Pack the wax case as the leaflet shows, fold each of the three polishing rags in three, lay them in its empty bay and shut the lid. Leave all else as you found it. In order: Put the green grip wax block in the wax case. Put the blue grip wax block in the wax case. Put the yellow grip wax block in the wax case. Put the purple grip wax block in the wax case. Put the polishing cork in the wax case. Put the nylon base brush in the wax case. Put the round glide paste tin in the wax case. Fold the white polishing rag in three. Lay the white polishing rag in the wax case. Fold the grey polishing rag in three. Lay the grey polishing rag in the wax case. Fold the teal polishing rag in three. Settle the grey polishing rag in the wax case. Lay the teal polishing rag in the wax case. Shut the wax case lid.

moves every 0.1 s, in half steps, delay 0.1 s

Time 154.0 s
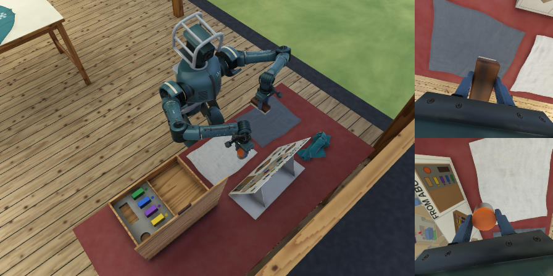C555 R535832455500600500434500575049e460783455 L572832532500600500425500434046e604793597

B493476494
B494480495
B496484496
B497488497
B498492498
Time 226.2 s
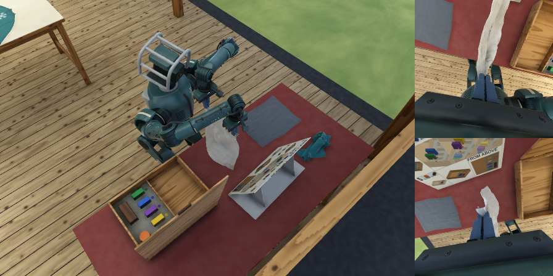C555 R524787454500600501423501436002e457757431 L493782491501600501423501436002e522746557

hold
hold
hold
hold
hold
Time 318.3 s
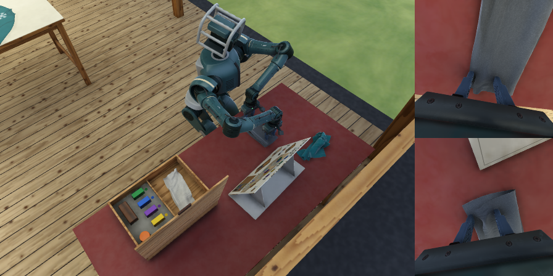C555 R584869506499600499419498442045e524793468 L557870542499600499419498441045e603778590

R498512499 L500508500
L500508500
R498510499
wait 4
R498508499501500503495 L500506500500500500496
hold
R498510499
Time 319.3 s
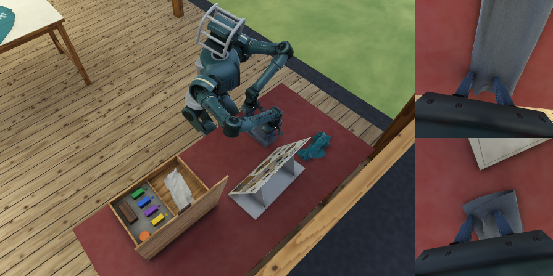C555 R584869506498600498419498442040e524793468 L556870542498600498419498441041e603779590

hold
R498510499500500500495 L500508500500500500494
hold
hold
hold
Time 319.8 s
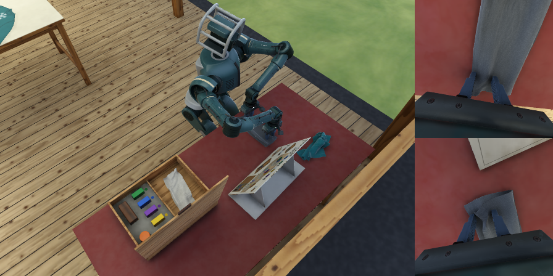C555 R584869506499600498419498442036e524793468 L556870542498600498419497441035e603779590

R498508499502500501494 L502506501502500501495
hold
R500510500 L502508501
L502508501501500498500
R500510500500500500494 L502508501501500498494
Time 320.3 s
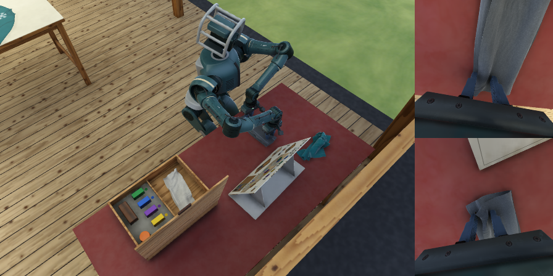C555 R584869506499600498419498442030e524793468 L556870542498600498419497441031e603779590

hold
hold
hold
R498508499502500501495 L502506501500500500495
hold
R500510500 L502508501
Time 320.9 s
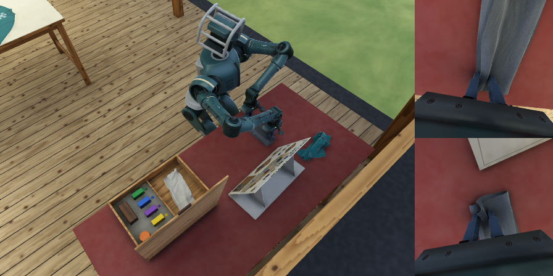C555 R584869506499600498419498441020e524793468 L556870542498600498419497441020e603779590

hold
R500510500500500500494 L502508501503500499494
hold
R498510499
hold
R498510499501500503495 L501508503501502498494
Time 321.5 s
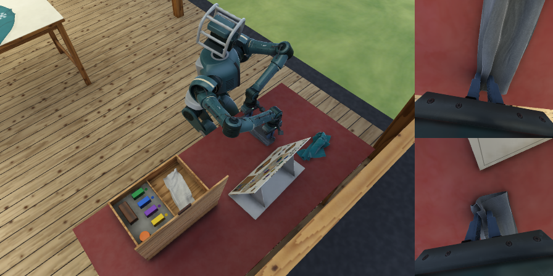C555 R584869506499600498419498441015e524793468 L556870542498600498419497441016e603779590

hold
L500508500500500500500
hold
R498510499500500500495 L500508500500500500495
hold
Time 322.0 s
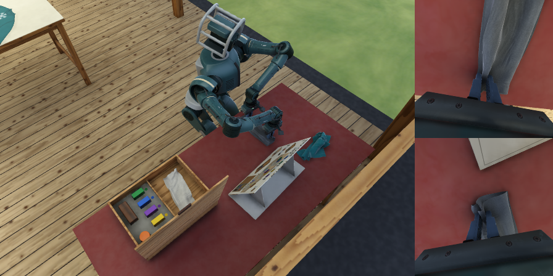C555 R584869506498600498419498441011e524793468 L556870542498600498419497441012e603779590

hold
hold
R497510497501500503497 L500508500502500501496
hold
hold
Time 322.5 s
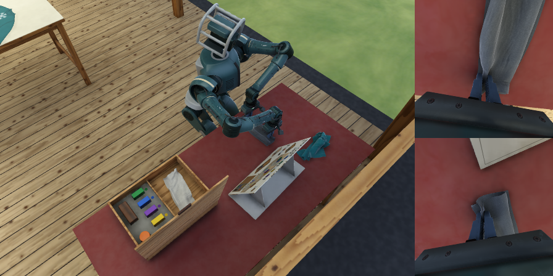C555 R584869506499600499419498441003e524793468 L556870542498600498419497441009e603779590

hold
hold
R499510496499500502497
hold
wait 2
R497500495500502500500 L498496499501502498500
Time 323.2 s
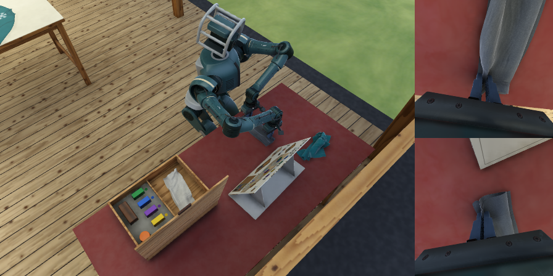C555 R584869506498600499419498441003e524793468 L556870542498600498419497441009e603779590

R494488492501502498500 L494484498503502497500
R490470491 L489468494503500497497
R487454489501500498500 L485456489501500496500
R483450486501500498500 L483452486
R480452483 L479452485
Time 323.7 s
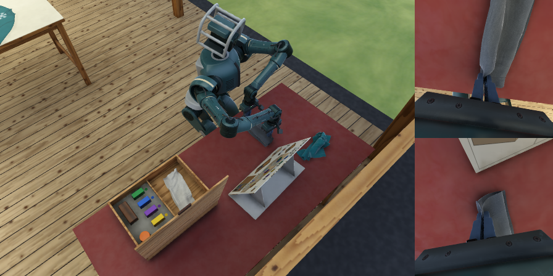C555 R581862504500600499419499442003e520791466 L554863540501600500419500441005e601776589

R479454485e469476492 L479454485502500501500
R481450486e472474495 L481452486
R485450487 L485450489
R492450491 L490450491
R498448493 L495450494
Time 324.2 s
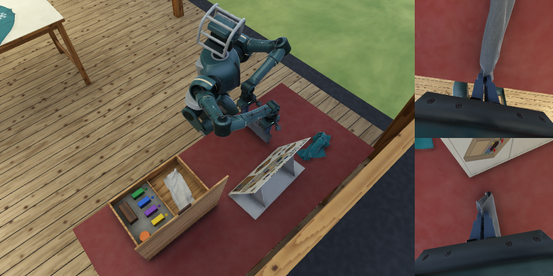C555 R577849501500600500419500442003e512786464 L549850537501600500419501442005e597771588

R499446496 L499448496
R499446496 L499446496
R499448496e496474507 L499446496
R499448496 L499448496
R499448496 L499448496
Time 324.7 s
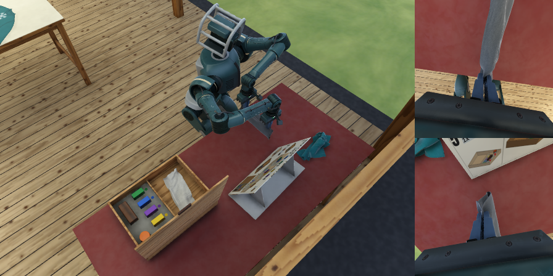C555 R576835499500600500419500442003e510780465 L549835535500600500419500442005e596765591

R499454496 L499454496
R501460496 L499460497
R501472498 L499472497
R501480498 L501482498
R501490498 L500492500
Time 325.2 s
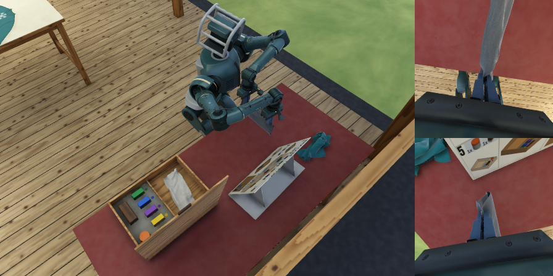C555 R576825499500600499419500442003e509776466 L549825535500600500419500442005e595761593

hold
hold
hold
hold
hold
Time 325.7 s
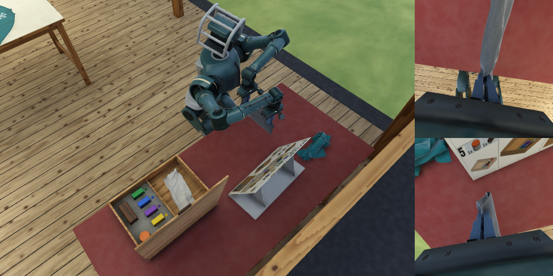C555 R576824498500600499419499442003e509776466 L549825535500600500419500442005e594761593

hold
hold
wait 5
B499498500
B498496500
B498493500
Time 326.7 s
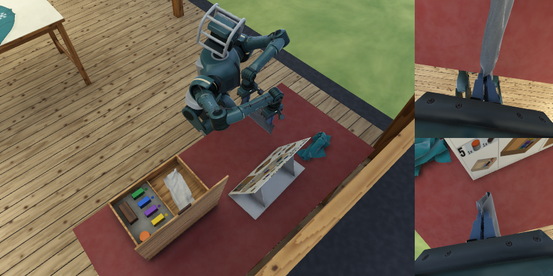C555 R576824498500600499419499442003e509776466 L549825535500600500419500442005e594761593

B497491500
B496488500
B495486500
B494484500
B493482500
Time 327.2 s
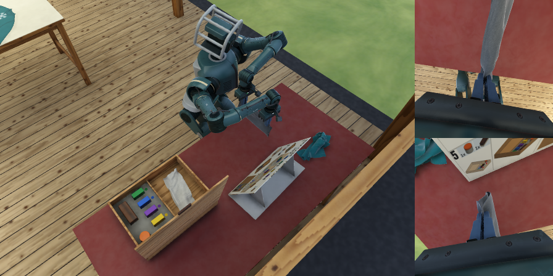C555 R572824495500600499419499442003e505776463 L545825531500600500419500442005e590761589

B492480500
B492477500
B491475500
B490474500
B489472500
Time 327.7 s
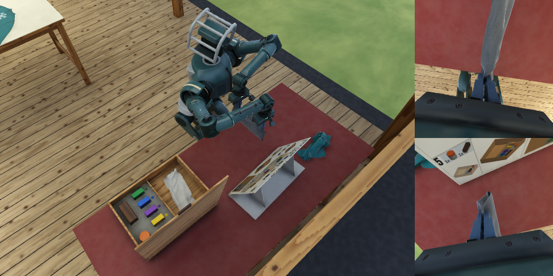C555 R563824487500600499419499442003e496776455 L536825523500600500419500442005e581761582

B489470500
B489468500
B488467500
B487466500
B486464500
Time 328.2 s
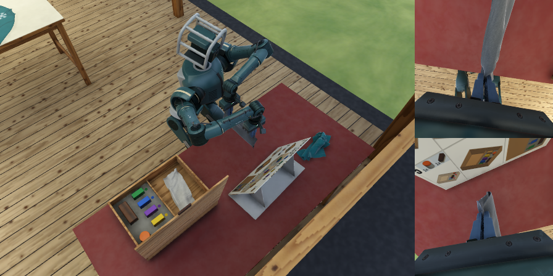C555 R548824475500600499419499442003e479776442 L521825511500600500419500442005e565761568

B486463500
B486462500
B486462500
B485460500
B485460500
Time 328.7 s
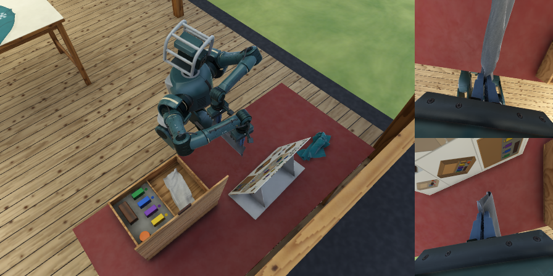C555 R534824463500600499419499442003e466776431 L507825499500600500419500442005e552761558

B485459500
B485459500
B484458500
B484457500
B484457500
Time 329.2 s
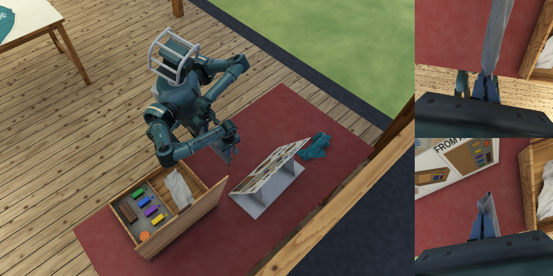C555 R514824447500600499419499442003e445776414 L487825483500600500419500442005e530761540

B485458500
B485459499
B485459499
B485459500
B485459500
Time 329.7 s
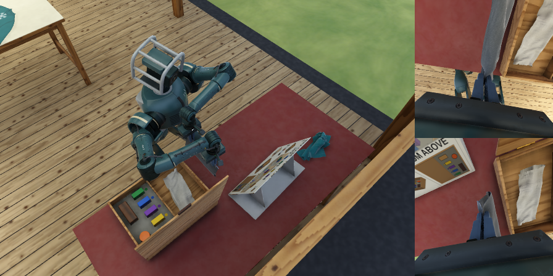C555 R498824434500600499419499442003e430776402 L471825470500600500419500442005e516761528

B485461500
B486462500
B486462500
B486463500
B487465500
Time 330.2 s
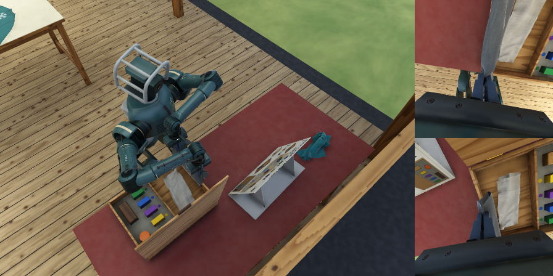C555 R481824420500600499419499442003e413776388 L454825456500600500419500442005e499761514

B488467500
B488468500
B488469500
B489471500
B490473500
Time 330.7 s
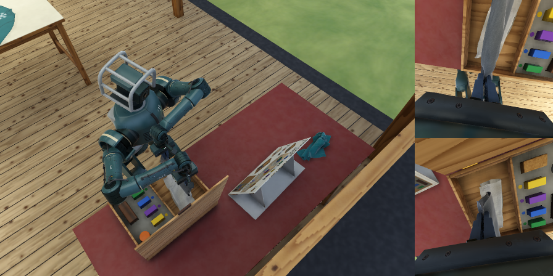C555 R465824407500600499419500442003e396776374 L438825443500600500419500442005e482761500

L500500500 B491475500
B492477500
B492478500
B493480500
B493483500
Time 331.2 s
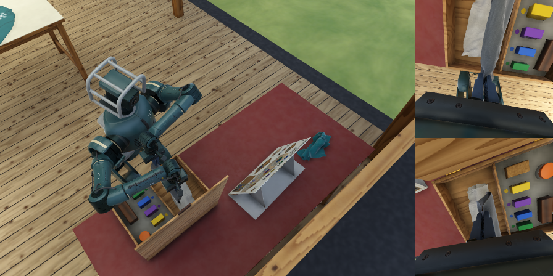C555 R456824399500600499419499442003e388776367 L429825435500600500419500442005e474761493

B494485500
B495488500
B497490500
B498492500
B498494500
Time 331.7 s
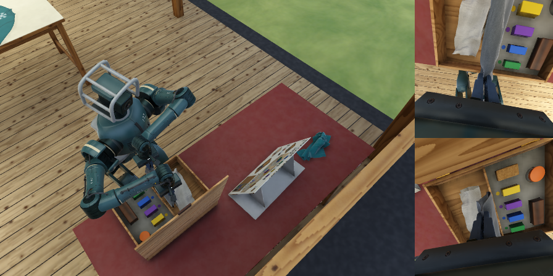C555 R449824394500600500419500442003e382776362 L422825430500600500419501442005e468761488

hold
hold
hold
hold
hold
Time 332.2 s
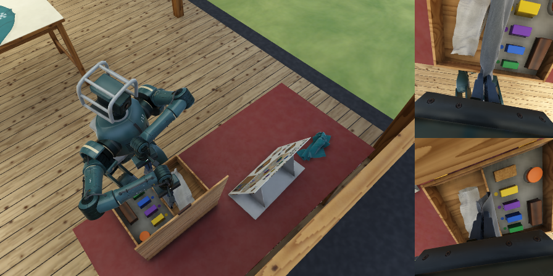C555 R448824393500600499419499442003e381776361 L421825429500600500419500442005e467761487

hold
hold
hold
hold
hold
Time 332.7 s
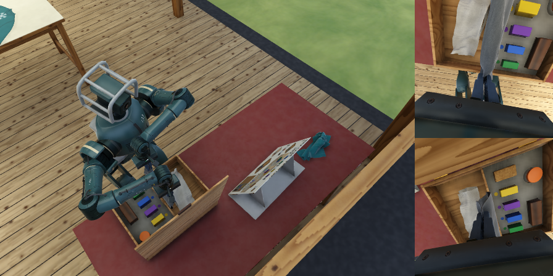C555 R448824393500600499419499442003e381776361 L421825429500600500419500442005e467761487

hold
hold
hold
R503506499 L502508501
R504516499 L504516499
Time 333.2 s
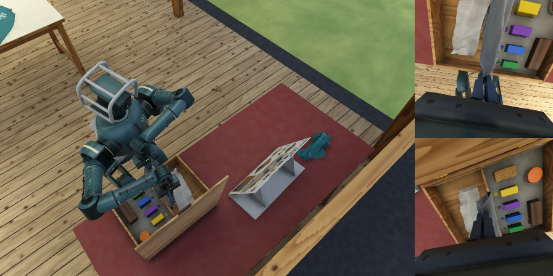C555 R448824393500600499419499442003e381776361 L421825429500600500419500442005e467761487

R507526498 L509526499
R509530497 L511530499
R511534497 L513534500
R511536497 L513536498
R509536497 L513536498
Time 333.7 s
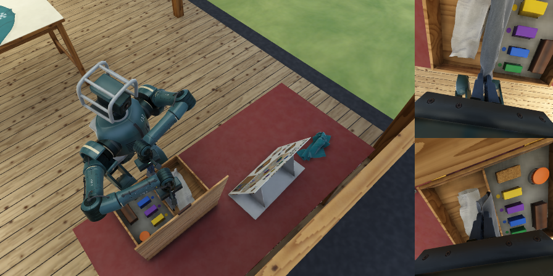C555 R450830392500600500419499442003e383779360 L423831429500600500419500442005e468764487

R509536497 L511536499
R508534500 L508536500
R508536500501498498500e506508500 L508536500
R506536502 L506536502
R505536504 L505536504
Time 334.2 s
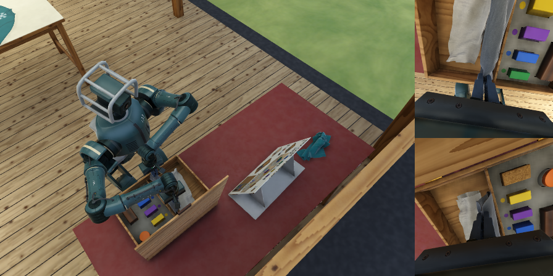C555 R453840392500600500419500441003e385783360 L426841429500600500419500442005e470768486

R505536506 L505536506
R505536506 L505536506
R510534507 L510532507
R515528511 L515528511
R520524517 L520524517499500502500
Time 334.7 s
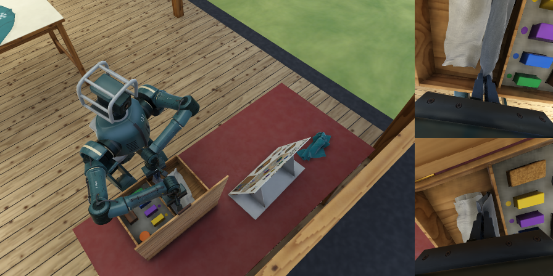C555 R455850394500600500419500441003e389787360 L428851430501600500419501442005e473772485

R521524519 L521524519
R523524520 L523522520
R523524520 L523522520
R523522520 L523522520
R523522520e531504516 L523522520
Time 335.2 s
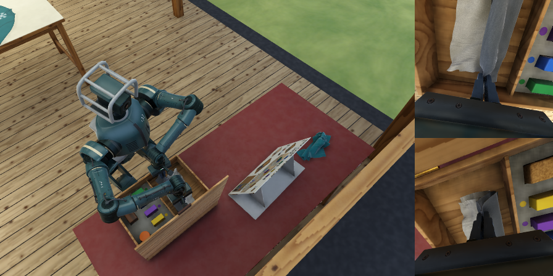C555 R460856398500600500419500441003e395789362 L433857435500600500419500442005e477775489

R525520520e532502518 L525520520
R523516520 L525518520
R516516516 L519516514
R510516507 L510514507
R504514501 L501514503
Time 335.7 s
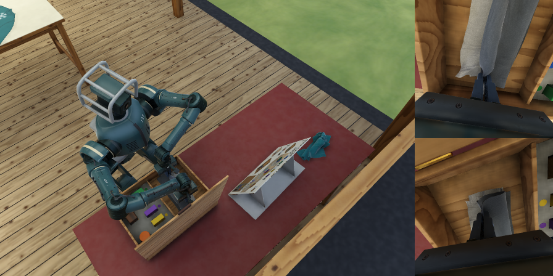C555 R466860403500600500419500441003e402791366 L439862440500600500419500442005e481777494

R498512499 L498512499
hold
hold
hold
hold
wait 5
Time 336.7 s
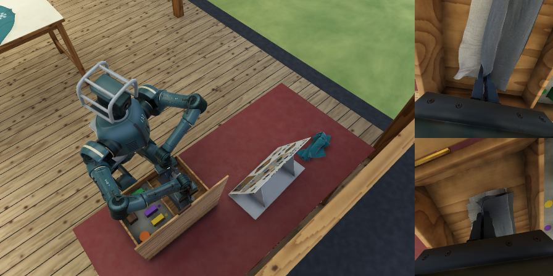C555 R466863403501600500419500441003e402792366 L439864440500600500419500442005e481778493

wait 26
R504496501 L500502500
R507492504
R506490506 L500502500
R505494504 L500502500
R502500501
R497506497 L500502500
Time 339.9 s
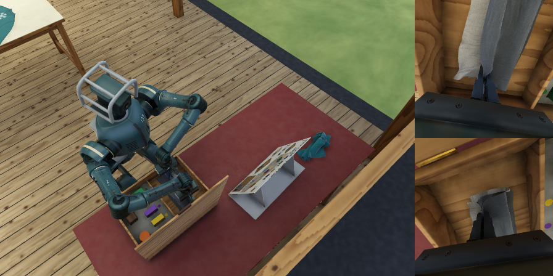C555 R467861404500600500419500441003e403791367 L439864440500600500419500442005e481778493

R492508493 L500502500
R490510491 L500502500
R490510491 L500502500
R492510493 L500502500
R495506496 L500502500
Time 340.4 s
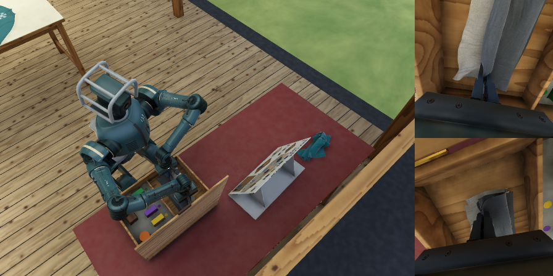C555 R465863403501600500419500441003e401792366 L439865440500600500419500442005e481778493

hold
hold
hold
R501506498499500502500 L500504500
R499510497499500504500 L498508499497500503500
R498508499497500503500 L498510499
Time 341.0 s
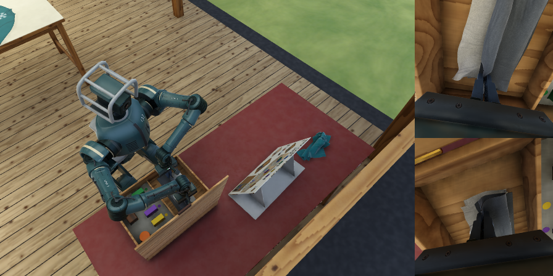C555 R465864402500600500419500441003e401793365 L439865440500600500419500442005e481778493

L500508500
R501504498 L500504500
R501506498
hold
L500504500
hold
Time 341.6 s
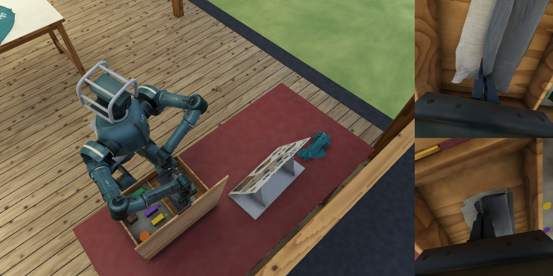C555 R465865402499600499419498441003e402793366 L439867440499600498419498442005e482779493

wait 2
R501506498499500502510 L499504502500500500510
R502506501499500502506 L503504503500500500505
R504504501500500500508 L505504504502500501504
R505500504 L507502504
R507500504500500500509 L505502504500498500508
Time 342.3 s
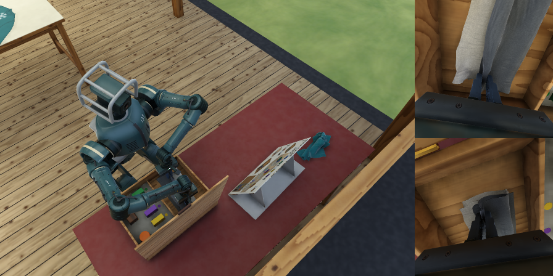C555 R465865402498600498419498441011e403793366 L440867440499600498419498442013e482779494

R507500504 L506502506
R505500504500500500505 L506502506500500500506
R505500504 L507502504
R505500504500500500506 L505502504502500501505
R505500504 L505502506
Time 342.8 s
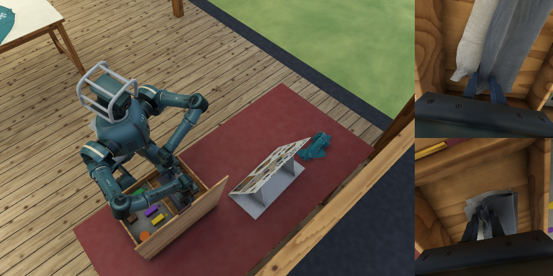C555 R466865403498600499419498441025e404793367 L441867441499600498419498441026e483779495

R505500504500500500505 L507502504500500500506
R505500504 L507502504
R505500506500500500506 L507502504500500500505
R505502504 L505502506
R505502504500500500505 L505502506500500500505
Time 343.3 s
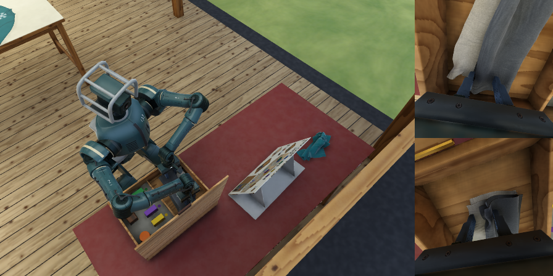C555 R468865405498600499419498441041e406794368 L442867442498600498419498442042e483779497

R505500504 L507502504
R503500503 L505502504
hold
hold
R500496500499500497500 L502500501503500499500
